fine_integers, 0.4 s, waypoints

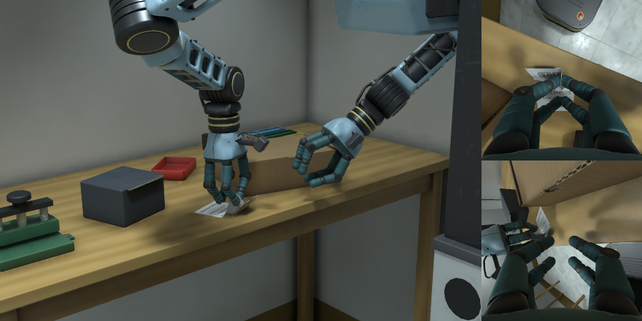R 382 -56 862, 29 71 -64, -24 -60 -77, 20, tips 19 -18 131, 19 18 131, -19 18 131, -19 -18 131. L 426 106 835, -4 -2 -100, -39 92 0, 0, tips 19 4 130, 19 -6 130, -19 -5 130, -19 5 130. Base. Camera -599 816 1274, 78 -56 -28, -59 -81 -2
38230,-5631,86240,-22351,4399,-2027,1988,1864,-1818,13088,1857,1790,13081,-1857,1824,13122,-1857,-1807,13102,42582,10581,83451,6141,-30421,133,0,1935,394,12981,1857,-616,13012,-1857,-484,13026,-1857,468,13036,0,0,0

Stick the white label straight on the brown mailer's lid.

38219,-5654,86247,-22348,4398,-2027,2000,1864,-1757,13085,1857,1799,13076,-1857,1834,13117,-1857,-1816,13097,42733,10564,83863,6180,-30404,147,0,1836,-1609,11778,2057,2697,10406,-1857,2752,10569,-1857,-2774,10576,4,3,0
